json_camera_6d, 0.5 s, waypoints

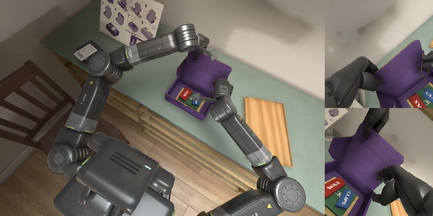R 246 -83 742, 7 7 100, 34 -94 4, 41, tips 15 17 124, 21 73 125, 3 75 125, -12 76 122, -27 78 110. L 163 -237 711, 4 30 95, -63 75 -20, 0, tips 16 -40 123, 21 -51 126, 2 -50 124, -12 -48 122, -27 -49 109. Base. Camera 1602, 5 -40 -91
{"right": {"position": [0.246, -0.083, 0.742], "rotation": [-0.939, -0.331, 0.092, 0.336, -0.941, 0.037], "gripper": 0.041, "thumb": [0.015, 0.017, 0.124], "index": [0.021, 0.073, 0.125], "middle": [0.003, 0.075, 0.125], "ring": [-0.012, 0.076, 0.122], "little": [-0.027, 0.078, 0.110]}, "left": {"position": [0.163, -0.237, 0.711], "rotation": [0.773, 0.594, -0.220, -0.632, 0.747, -0.204], "gripper": 0.000, "thumb": [0.016, -0.040, 0.123], "index": [0.021, -0.051, 0.126], "middle": [0.002, -0.050, 0.124], "ring": [-0.012, -0.048, 0.122], "little": [-0.027, -0.049, 0.109]}, "base": [0.000, 0.000, 0.000]}

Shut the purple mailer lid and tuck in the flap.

{"right": {"position": [0.252, -0.074, 0.738], "rotation": [-0.940, -0.329, 0.095, 0.337, -0.937, 0.091], "gripper": 0.043, "thumb": [0.016, 0.017, 0.124], "index": [0.021, 0.075, 0.125], "middle": [0.005, 0.077, 0.126], "ring": [-0.012, 0.076, 0.122], "little": [-0.027, 0.078, 0.110]}, "left": {"position": [0.162, -0.232, 0.723], "rotation": [0.777, 0.590, -0.217, -0.628, 0.747, -0.218], "gripper": 0.000, "thumb": [0.021, -0.078, 0.100], "index": [0.018, -0.027, 0.113], "middle": [0.005, -0.039, 0.118], "ring": [-0.011, -0.041, 0.119], "little": [-0.027, -0.049, 0.109]}, "base": [0.000, 0.000, 0.000]}
